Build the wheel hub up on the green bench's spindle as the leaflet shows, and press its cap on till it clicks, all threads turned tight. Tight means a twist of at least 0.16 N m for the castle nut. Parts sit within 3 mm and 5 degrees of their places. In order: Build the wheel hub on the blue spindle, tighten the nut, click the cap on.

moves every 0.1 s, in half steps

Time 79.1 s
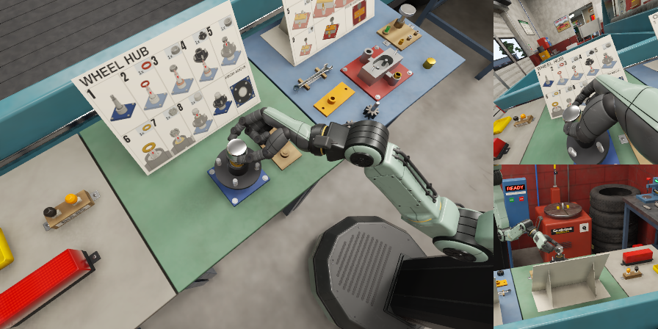C566 R498632319421553470465500594022t524528649i525585650m508554576r486551567e623647273

R499508498496500493500
R500518497496500485500
R500526497
R500532500
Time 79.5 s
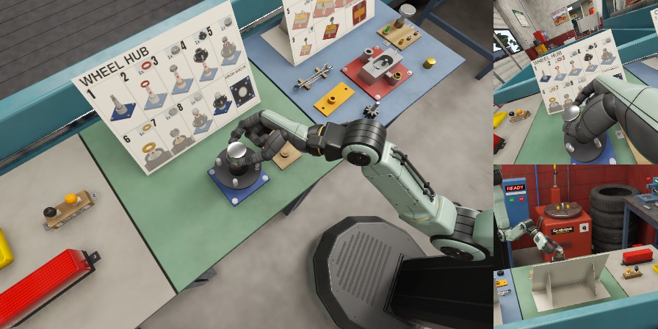C566 R498636318424557469465504594022t525528649i525585650m508554576r486551567e622647274

R502528499
R502520499
R500516500
R498514501
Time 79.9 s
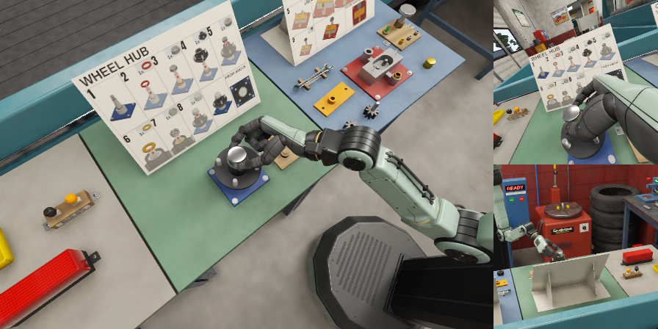C566 R498641318424557469465504594022t526528649i525585650m508554576r486551567e624648272

R500520500
R500524500
hold
R497522500t499541485
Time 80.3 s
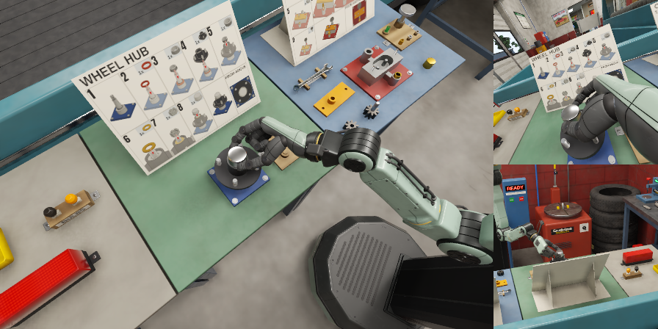C566 R498642318423556469465503594022t528528649i526585650m508554576r486551567e625648272

hold
hold
R497514500498500494500
R497506500
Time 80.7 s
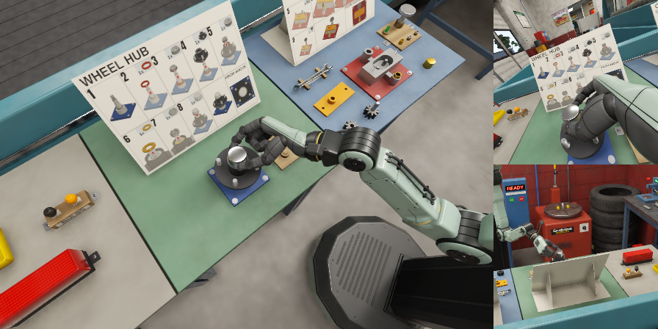C566 R498641318424557469465503593022t527528649i525585650m508554576r486551567e624648272

R497500500
R499494498
R500494500
hold
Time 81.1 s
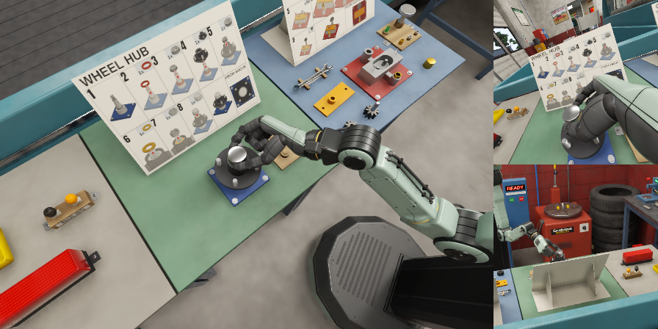C566 R498641318424558469465504593022t524528649i525585650m508554576r486551567e623648273

hold
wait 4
R497500500
hold
hold
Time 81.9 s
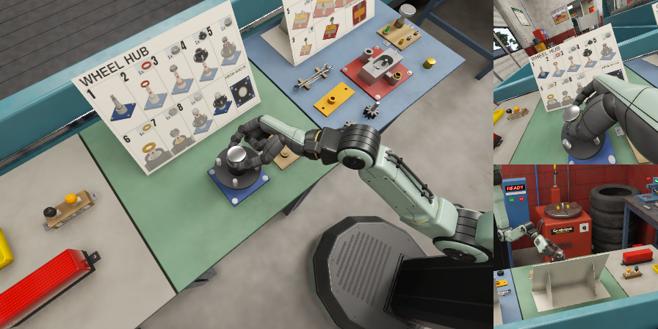C566 R497640318424558469465504593022t524528649i525585650m508554576r486551567e623647273

hold
R502506499
R502514499
R500518500
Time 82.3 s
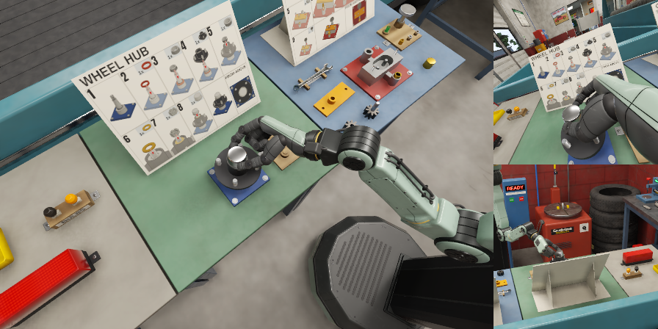C566 R498641318424557469465504594022t525528649i525585650m508554576r486551567e623648273

R500522500
R499526498
R497530500
R499530498t498540485
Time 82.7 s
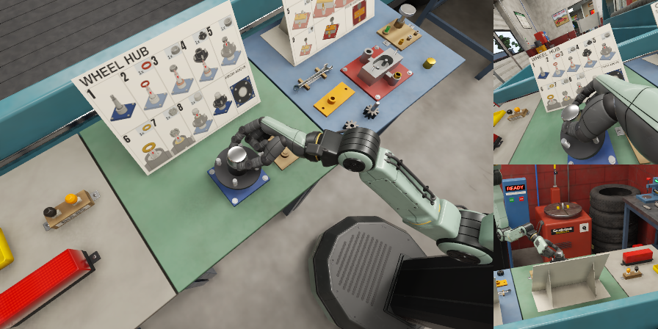C566 R498642318423556469465503593022t527528649i526585650m508554576r486551567e624648272

hold
hold
R497518500
R497508500
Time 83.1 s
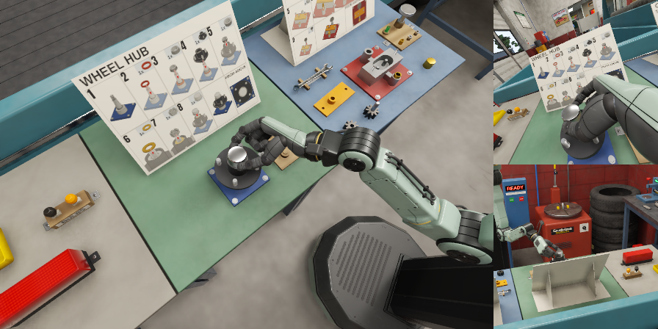C566 R498642318423556469465503593022t527528649i526585650m508554576r486551567e624648272

R497500500
R499492498
hold
hold
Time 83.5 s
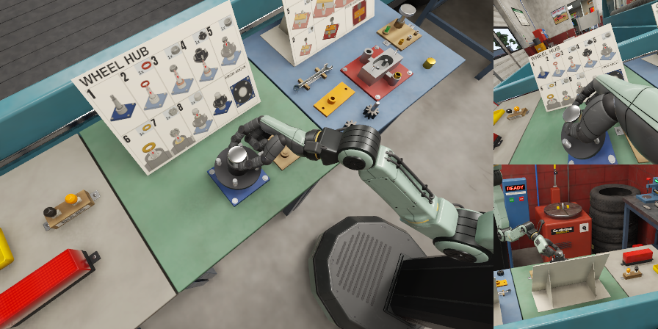C566 R498641318424558469465504593022t520528648i525585650m508554576r486551567e623648273

R500498500t505540485
hold
hold
R500508500t507540485
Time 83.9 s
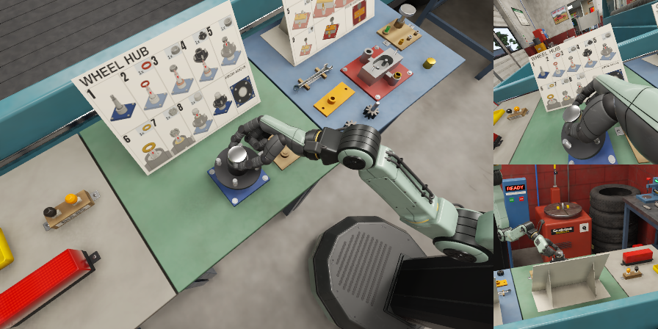C566 R497640318424558469465504593022t521528648i525585650m508554576r486551567e623647273

R500518500
R500520500
R500524500
R499528498
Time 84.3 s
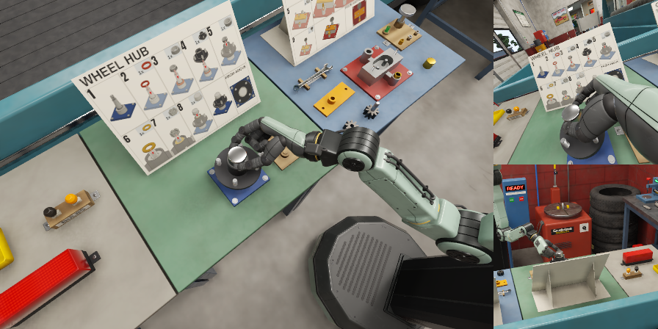C566 R498642318423556469465503593022t526528649i526585650m508554576r486551567e624648272

R499532498
Rt499540485
hold
hold
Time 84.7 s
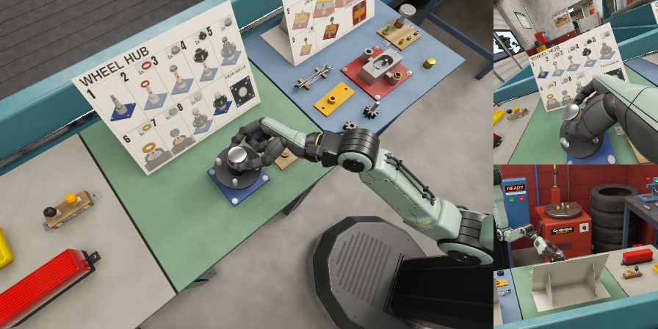C566 R498643318423556469464503593022t527528649i526585650m508554576r486551567e625648272

R496518498
R496506498
R496496498
R499488498
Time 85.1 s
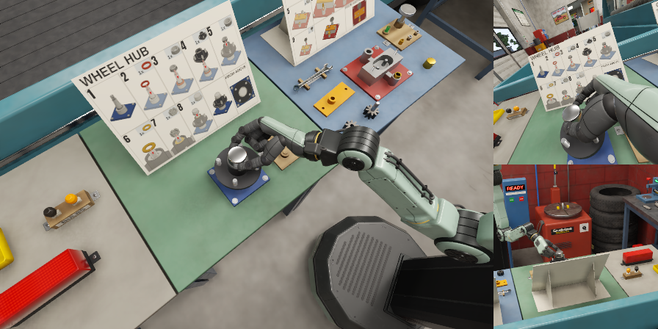C566 R498642318424557469465504593022t523528648i524586650m508554576r486551567e624648273

R499488498
hold
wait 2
R501494502t502521495i500478495
R501498502t501500500i500499500
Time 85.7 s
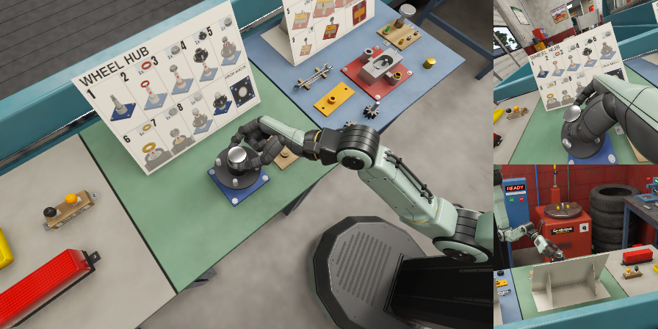C566 R497641318425558469465505593023t521528649i522586650m508554576r486551567e623647273

Rt501500500i501500500
Rt501500500i502501500
Rt501500500
Ri500501500
Rt501496499i500505500m500500501r500500501
Rt500489499i498510499m500499506r500498506
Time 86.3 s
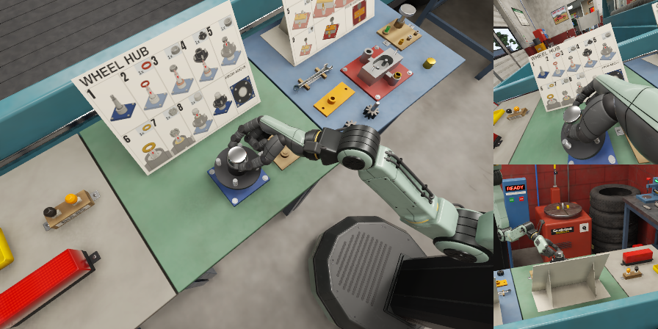C566 R497641318424557469465504593027t521525649i524589651m508554576r486551567e623647273

Rt499487499i497510499m500498509r500499506
Rt498493500i496506499m500498509r500499506
Ri498501500m500500507r500499506
R502502499t499501501i498499501m500501505r500499506
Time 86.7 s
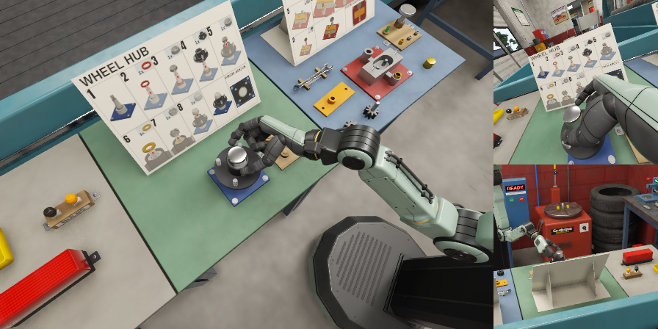C566 R497641318424558469465504593042t520514648i520599650m508552586r486549575e623647273

Ri499498500r500499504
hold
Rr500500501
hold
R508484504
